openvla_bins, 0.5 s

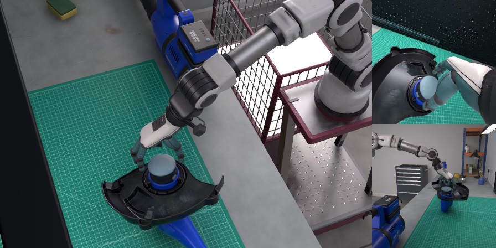R -61 92 1358, 10 70 71, -99 14 1, 82, tips 15 -2 124, 24 95 126, 6 95 125, -10 40 65. Camera 1353, 4 -59 -81

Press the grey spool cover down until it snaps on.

135 87 97 128 128 128 218 128 128 128 128 128 128 128 128 128 128 128 128
